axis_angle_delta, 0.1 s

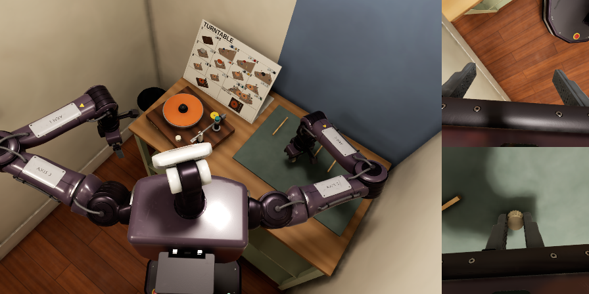R 426 -405 45, 0 0 -100, -47 88 0, 22. L 385 299 188, 0 0 -100, -94 -34 0, 110. Base. Camera -202 -37 1293, 47 -4 -88, 3 -100 6

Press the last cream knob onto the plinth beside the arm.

right position: -0.1 0.1 0.1; rotation: -0.81 -0.57 0.11 0.1; gripper: 1.2
left position: -0.1 0.1 0.0; rotation: -0.86 -0.50 0.02 0.1
